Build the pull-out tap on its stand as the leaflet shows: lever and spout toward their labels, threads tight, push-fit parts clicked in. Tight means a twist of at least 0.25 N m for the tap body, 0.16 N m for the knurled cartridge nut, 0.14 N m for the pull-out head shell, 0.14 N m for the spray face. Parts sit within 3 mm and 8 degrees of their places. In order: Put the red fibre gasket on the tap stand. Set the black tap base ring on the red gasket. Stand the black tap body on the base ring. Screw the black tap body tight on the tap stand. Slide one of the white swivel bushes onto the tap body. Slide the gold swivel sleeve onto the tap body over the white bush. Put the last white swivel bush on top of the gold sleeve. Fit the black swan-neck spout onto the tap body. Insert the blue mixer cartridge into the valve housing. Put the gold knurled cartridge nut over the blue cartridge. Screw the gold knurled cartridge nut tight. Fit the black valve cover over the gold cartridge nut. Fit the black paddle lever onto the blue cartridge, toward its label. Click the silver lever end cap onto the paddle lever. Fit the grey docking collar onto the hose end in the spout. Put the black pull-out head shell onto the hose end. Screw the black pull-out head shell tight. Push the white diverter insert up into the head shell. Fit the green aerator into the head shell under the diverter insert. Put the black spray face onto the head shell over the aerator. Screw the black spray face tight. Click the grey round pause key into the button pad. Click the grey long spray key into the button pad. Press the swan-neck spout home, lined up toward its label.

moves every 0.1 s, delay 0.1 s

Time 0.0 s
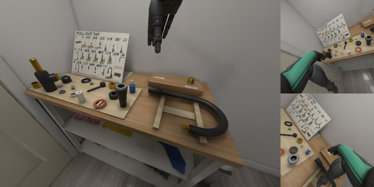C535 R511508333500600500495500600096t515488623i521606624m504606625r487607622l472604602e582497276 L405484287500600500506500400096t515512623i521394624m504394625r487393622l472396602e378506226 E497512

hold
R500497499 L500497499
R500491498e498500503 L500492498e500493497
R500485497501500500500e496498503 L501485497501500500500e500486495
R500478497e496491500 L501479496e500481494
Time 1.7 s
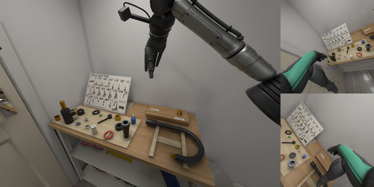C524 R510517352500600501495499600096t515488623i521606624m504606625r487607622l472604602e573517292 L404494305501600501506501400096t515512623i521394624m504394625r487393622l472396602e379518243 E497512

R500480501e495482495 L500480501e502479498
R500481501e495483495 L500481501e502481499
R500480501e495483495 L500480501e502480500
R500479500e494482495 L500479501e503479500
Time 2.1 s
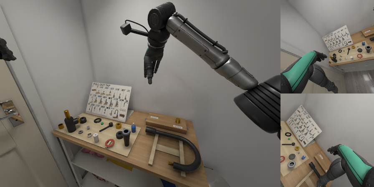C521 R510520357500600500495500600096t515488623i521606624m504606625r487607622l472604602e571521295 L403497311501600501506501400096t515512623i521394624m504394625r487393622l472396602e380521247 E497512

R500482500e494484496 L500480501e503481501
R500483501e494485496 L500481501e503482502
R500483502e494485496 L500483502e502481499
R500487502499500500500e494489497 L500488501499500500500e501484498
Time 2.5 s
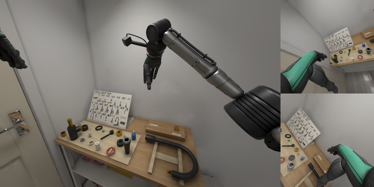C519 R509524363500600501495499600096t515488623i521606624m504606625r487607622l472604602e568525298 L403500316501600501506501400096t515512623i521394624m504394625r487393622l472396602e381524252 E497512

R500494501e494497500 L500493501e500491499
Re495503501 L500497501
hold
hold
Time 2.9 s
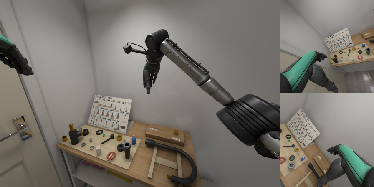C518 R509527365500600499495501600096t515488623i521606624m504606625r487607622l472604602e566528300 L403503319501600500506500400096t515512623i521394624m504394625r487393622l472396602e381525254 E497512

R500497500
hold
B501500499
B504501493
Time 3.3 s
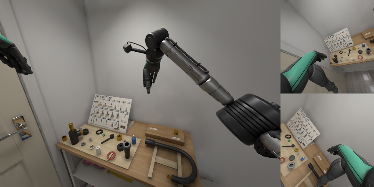C518 R509526365500600500495500600096t515488623i521606624m504606625r487607622l472604602e565528300 L403502318501600500506500400096t515512623i521394624m504394625r487393622l472396602e381524254 E497512

B510501483
B517502471
B523503461
B529503452
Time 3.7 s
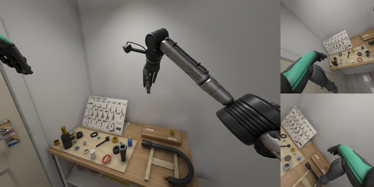C518 R509526365500600500495500600096t515488623i521606624m504606625r487607622l472604602e565528301 L403502318501600501506501400096t515512623i521394624m504394625r487393622l472396602e381525255 E497512

B533503445
B536503439
B538504436
B539504434
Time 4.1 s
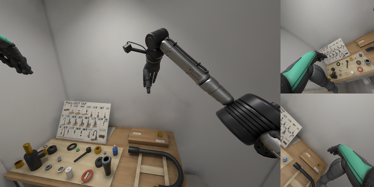C518 R509526365500600500495500600096t515488623i521606624m504606625r487607622l472604602e566528300 L403502318501600500506500400096t515512623i521394624m504394625r487393622l472396602e381524254 E497512

B539504434
B538503436
B535503441
B531503447
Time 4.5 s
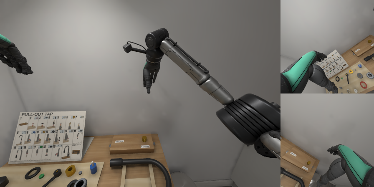C518 R509526365500600499495501600096t515488623i521606624m504606625r487607622l472604602e566528299 L403503318501600500506500400096t515512623i521394624m504394625r487393622l472396602e382524253 E497512

B527503454
B522502464
B515502474
L500499498 B508501485
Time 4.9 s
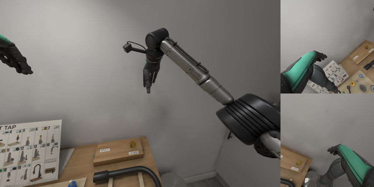C518 R509526365500600499495501600096t515488623i521606624m504606625r487607622l472604602e565528299 L403502318501600500506500400096t515512623i521394624m504394625r487393622l472396602e381524251 E497512

hold
hold
hold
hold
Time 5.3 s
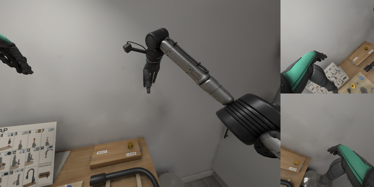C518 R509526365500600500495500600096t515488623i521606624m504606625r487607622l472604602e565528300 L403502319501600500506500400096t515512623i521394624m504394625r487393622l472396602e381524254 E497512

hold
hold
hold
hold
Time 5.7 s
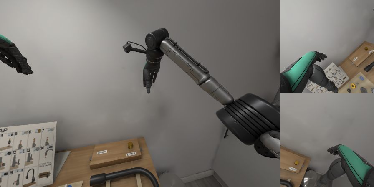C518 R509526365500600500495500600096t515488623i521606624m504606625r487607622l472604602e565528300 L403502319501600500506500400096t515512623i521394624m504394625r487393622l472396602e381524254 E497512

E501501
E517509
E546524
E580542
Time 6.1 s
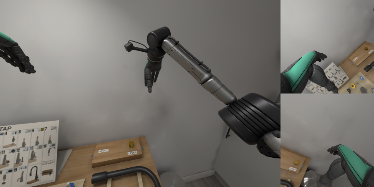C519 R513526365500600500498500600096t515488623i521606624m504606625r487607622l472604602e568527298 L406502321501600500503500400096t515512623i521394624m504394625r487393622l472396602e382524258 E499513

E605556
E613560
E600553
E568536
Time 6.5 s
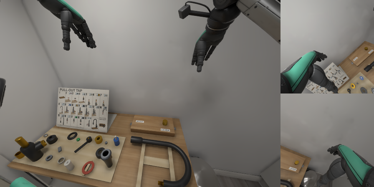C531 R567521350500600500538500593096t515488623i521606624m504606625r487607622l472604602e591523267 L452497353501600500463500407096t515512623i521394624m504394625r487393622l472396602e404519304 E522526

R500500500 L500500500
hold
hold
hold
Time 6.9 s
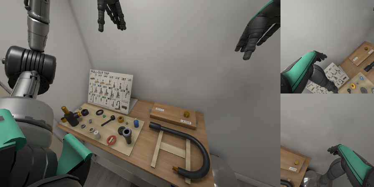C536 R588519337500600500554500584096t515488623i521606624m504606625r487607622l472604602e596521251 L475496361501600500447500415096t515512623i521394624m504394625r487393622l472396602e419518320 E532531

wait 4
Li501500500r500516501l500505502
Li502500500m501500500r500543492l502529507
Li502500500m502500500r502561465l506557491
Lr503546448l507557463
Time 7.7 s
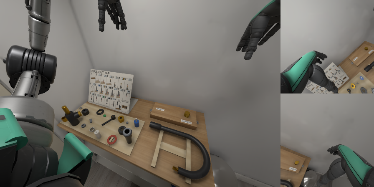C536 R588519337500600500554500584096t515488623i521606624m504606625r487607622l472604602e596521251 L475496361501600500447500415096t515512623i522395624m504394625r487415621l472407607e420518321 E532531

Ll504530455
Lr501503482l500506469
Ll500500491
Lt500499500i500505501m500502500r500499496l501499496
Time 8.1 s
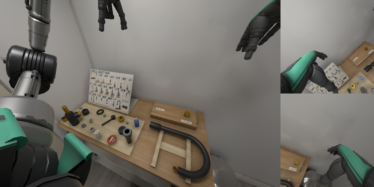C536 R588519337500600500554500584096t515488623i521606624m504606625r487607622l472604602e596521251 L475496361501600500447500415096t515512623i523394624m506394625r490461570l478461562e420518321 E532531

R503504498504500504500 L499505498500506500500t500493501i500510501m500507500
R507510495509499509500 L497512496500513499500t500489501i500514501m500512500e483507492
R512521493512499514500 L496523494499519499500t500485501i501511500m500512500l500500499e475513488
R515530491514499516500 L496533492499523499500t500493500i501504500m500510500
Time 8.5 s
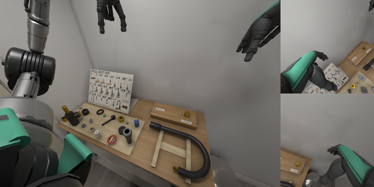C536 R589521336494600506553498585096t515488623i521606624m504606625r487607622l472604602e600525248 L474498360501600500440500420087t515505624i523405626m506401625r490460566l479461560e417519319 E532531

R518539490514500519500 L497543490498527500500t500495500i500502500m500505500
R520546490513501521500 L496549489498530500500t500496500i500502500m500501500
R522551490509503522500 L496555488497534501500t500487500i499507500m500504500r500500498l500500498
R525554489505505522500 L496559486497536501500t500498500i500500499m500501500r499500500l500501500
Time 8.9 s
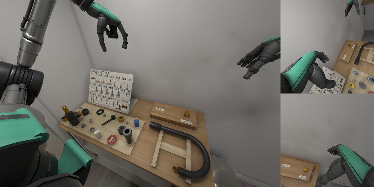C536 R596539333466590527555496584096t515488623i521606624m504606625r487607622l472604602e610551231 L473517356500600497412499453068t515494624i524412626m506410625r490460566l479461559e402529310 E532531

R527555490501506522500e503533466 L494560485496536502500t500503500i500498500r500500501l500500501
R528556490498507521500 L493560485495535502500r500500501
R528554491497508520500 L490560485495534502500
R528553492497507520500 L487560484494533501500
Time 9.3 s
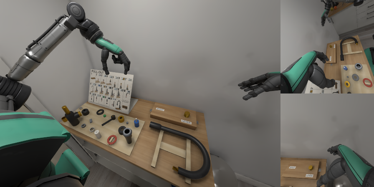C536 R606562329442575532561514578096t515488623i521606624m504606625r487607622l472604602e611564218 L470543350494600493400495503068t515494625i524411625m506411625r490460566l478461560e396531304 E532531

R526547493498506518500 L484559484495531500500
R524541493499506516500 L483558484495530499500
R520535494499505513500 L482557482496529497500
R517530495499505511500 L481556481497528497500
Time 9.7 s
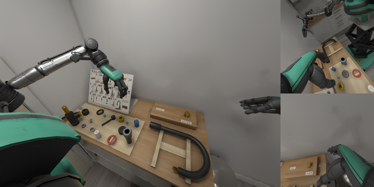C536 R616580326428560536562531572096t515488623i521606624m504606625r487607622l472604602e608571214 L464567343491599489411497546068t515495624i524411626m506411625r490460566l478461560e394532301 E532531

R513523496499504509500 L481556480499526496500
R509518497499503508500 L482555478500525495500
R505511498 L484554476501523495500
R502504499500501501500 L487552475503522495500
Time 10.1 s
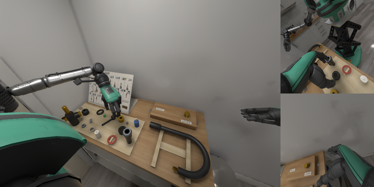C536 R621589325423551539561540569096t515488623i521606624m504606625r487607622l472604602e607573214 L457588335493599490431502572068t515495624i524411626m506411625r490460566l478461560e392532299 E532531

L489548478504519495500
L492543480504516496500
L494537483504512497500
L496531487503508497500
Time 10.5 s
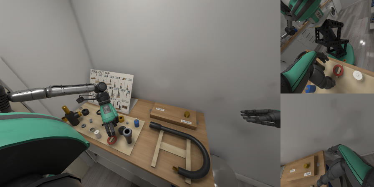C536 R621590325423550539561540568096t515488623i521606624m504606625r487607622l472604602e607573213 L452611326498600497455502589068t515495624i524411626m506411625r490460566l478461560e391532297 E532531

L497525492502505498500
L499520496501503499500
L500512498
hold
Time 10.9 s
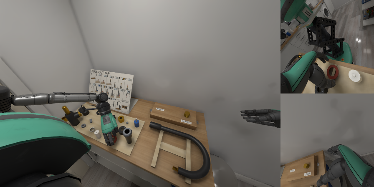C536 R621590325423550539561540568096t515488623i521606624m504606625r487607622l472604602e607573213 L452620323500600499461501592068t515495624i524411626m506411625r490460566l478461560e392534298 E532531

hold
hold
hold
L500504501
L501508502501500500500
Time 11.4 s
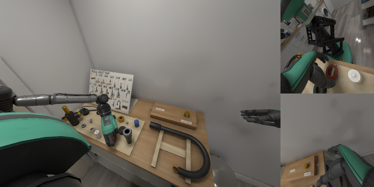C536 R621590325423550539561540568096t515488623i521606624m504606625r487607622l472604602e607573213 L452622323500600500462500592068t515495624i524411626m506411625r490460566l478461560e392534298 E532531

L501511501
L501511501
L501510500
L500508500
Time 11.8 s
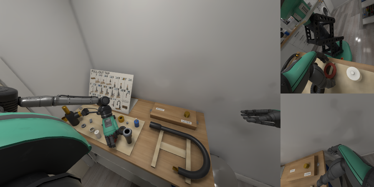C536 R621590325423550539561540568096t515488623i521606624m504606625r487607622l472604602e607573213 L452626323500600500462500592068t515495624i524411626m506411625r490460566l478461560e393536300 E532531

hold
L500501500
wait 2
Lt500495500i500504500m500505500
hold
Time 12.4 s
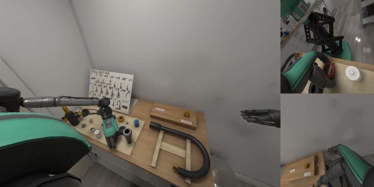C536 R621590325423550539561540568096t515488623i521606624m504606625r487607622l472604602e607573213 L452628323500600500462500592068t515494624i524411626m506412625r490460566l478461560e393537300 E532531

Lt500495500i500504500m500505500
Lt500496500i500505500m500505500
Lt500496500m500505500
Lt500496500i500505500m501505500
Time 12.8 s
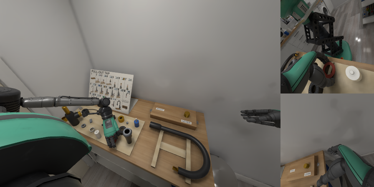C536 R621590325423550539561540568096t515488623i521606624m504606625r487607622l472604602e607573213 L452628323500600500462500592057t515489625i524417626m506418625r490460566l478461560e393537300 E532531

Lt500496500i500505500m501505500
Lt500501500i500505500m501500500
Lt500498500i500501500m500501500
Lt500491499i500502499m499504499r500500498l500500498
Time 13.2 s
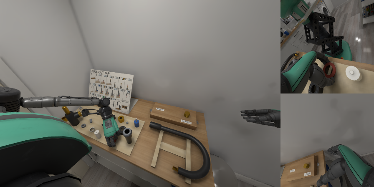C536 R621590325423550539561540568096t515488623i521606624m504606625r487607622l472604602e607573213 L452628323500600500462500592052t515489625i524422626m507421626r490460566l478461560e393537300 E532531

Lt501485498i499504499m499507498r500500497l501500497
Lt501485498i499506499r500500497
Lt501485498i499508499m500509498r500500497l501499497
Lr500500497
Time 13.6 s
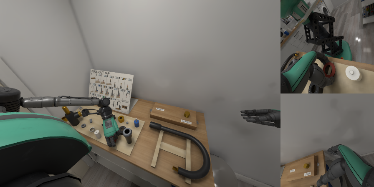C536 R621590325423550539561540568096t515488623i521606624m504606625r487607622l472604602e607573213 L452628323500600500462500592049t515486624i523422625m506421625r490460564l479461557e393537300 E532531

Lt500485498r500500497l500500498
Lr500500497l500500498
L500499500
L500498500r500499497l500499498
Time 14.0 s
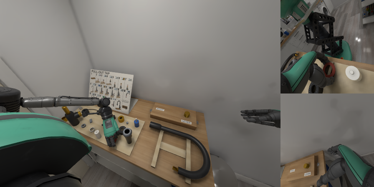C536 R621590325423550539561540568096t515488623i521606624m504606625r487607622l472604602e607573213 L452628323500600500462500592049t515486624i524422625m506422625r490460560l479460554e393537300 E532531

L500495500
L500493500
L500487500r500499499l500499498
L501480501500499501500
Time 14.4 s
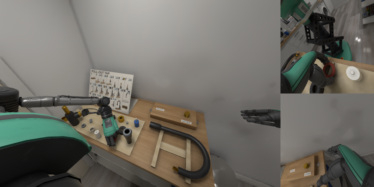C536 R621590325423550539561540568096t515488623i521606624m504606625r487607622l472604602e607573213 L452626323500600500462500592049t515486624i524422625m506422625r490459557l478459552e393535300 E532531

L503472504500498502500
L505465507501496504500r499499499
L509459510502492506500
L515455514503488508500
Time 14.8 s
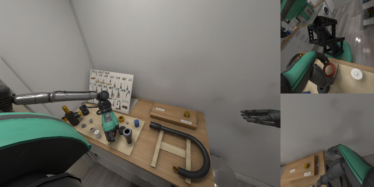C536 R621590325423550539561540568096t515488623i521606624m504606625r487607622l472604602e607573213 L453613325496600502458497591049t515486624i524422625m506422625r490458556l478458551e392532298 E532531

L526455518505484510500
L538460520509479513500
R501500500 L549470519512476513500
L557483516514474512500e531519534
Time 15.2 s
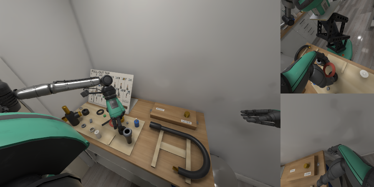C536 R621590325423550539561540568096t515488623i521606624m504606625r487607622l472604602e607573213 L463597332482598507441484579049t515486624i524422625m506422625r490458556l478458551e394534302 E532531

L562495514515474510500e538519536
L564503512516475507500e541517534
L564509510516475503500
L563512510515475500500
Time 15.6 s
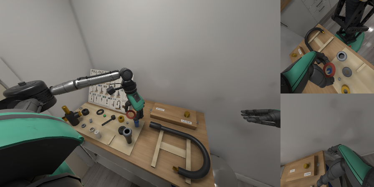C536 R621589324423550539561540568096t515488623i521606624m504606625r487607622l472604602e607573213 L489593339462591517420458543049t515486624i524422625m506422625r490458556l478458551e414544319 E532531

L562513511514474496500
L562512512513474492500t499485498m501508498r500499500
L561510513512473489500
L560509513509472486500
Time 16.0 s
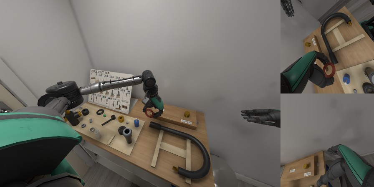C536 R621589324423550539561540568096t515488623i521606624m504606625r487607622l472604602e607573213 L515597344460590519409459502049t515486624i524422625m507422625r490458556l478458551e432550326 E532531

L560510514507472484500
L559510515504471483500
L558510516502471482500e539513500
L556511516500472482500e540512498
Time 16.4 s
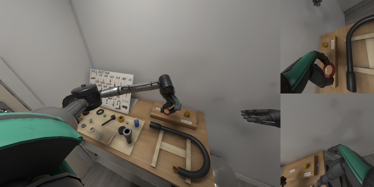C536 R621589324423550539561540568096t515488623i521606624m504606625r487607622l472604602e607573213 L541601350474596512410480461049t514486624i524422625m507422625r490457556l478458551e449556327 E532531

L552512515499474484500
L546513513497476486500
L539514511497479488500
L531517509498483491500t502485498
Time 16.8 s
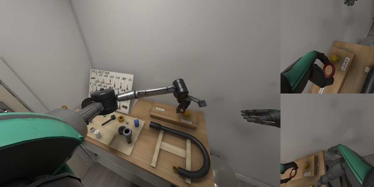C536 R621589324423550539561540568096t515488623i521606624m504606625r487607622l472604602e607573213 L560604355490599503425495434049t514486624i524422625m507422625r490457556l478458551e462559326 E532531

L522519506499489494500
L513520504499493496500
L505516502
L501508501
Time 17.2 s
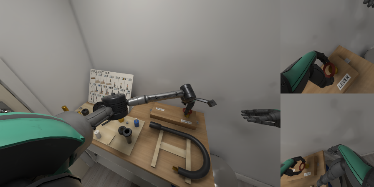C536 R621589324423550539561540568096t515488623i521606624m504606625r487607622l472604602e607573213 L571612358500600499439499421049t515486624i524422625m507422625r490457556l478458551e472564322 E532531

hold
hold
L500501499501500500500
L502502499
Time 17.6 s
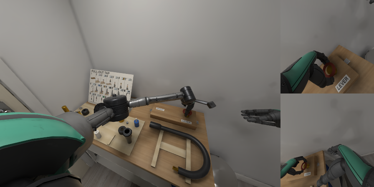C536 R621589324423550539561540568096t515488623i521606624m504606625r487607622l472604602e607573213 L572613358501600500439500421049t515486624i524422625m507422625r490457556l478458551e472564322 E532531

L502502499501500501500
L501502499
L500502500
L500504500
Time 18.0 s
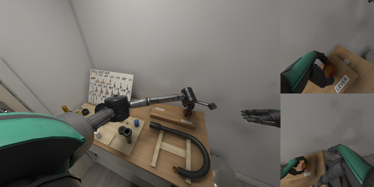C536 R621589324423550539561540568096t515488623i521606624m504606625r487607622l472604602e607573213 L572614358500600501439500421049t515486624i524422625m507422625r490457556l478458551e473564321 E532531

L500504500
L500505500
L500507500
L500509499
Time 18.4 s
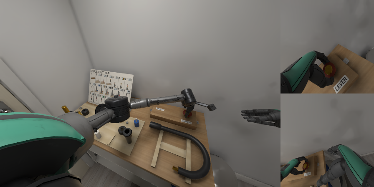C536 R621589324423550539561540568096t515488623i521606624m504606625r487607622l472604602e607573213 L572616358500600501439500421049t515486624i524422625m507422625r490457556l478458551e473565321 E532531

L500508499
L499507500
L499507500
L500506500
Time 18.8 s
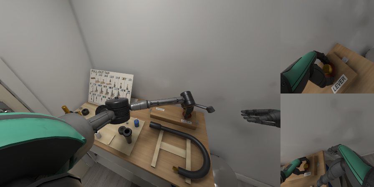C536 R621589324423550539561540568096t515488623i521606624m504606625r487607622l472604602e607573213 L572620358500600500439500421049t515486624i524422625m507422625r490457556l478458551e473566320 E532531

hold
hold
hold
L499501499t501488499i499505500m500506499
L499499499t500496500i500502500m500502500
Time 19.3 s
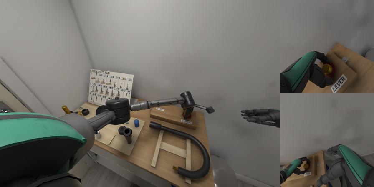C536 R621589324423550539561540568096t515488623i521606624m504606625r487607622l472604602e607573213 L573620358500600500439500421049t515486624i524422625m507422625r490457556l478458551e474567320 E532531

Lt500501500i500499500m500499500
L500497499t500502500m500499500
L500492499t500502500i500499500m500499500e499494503
L500486500t500502500i500498500m500498500
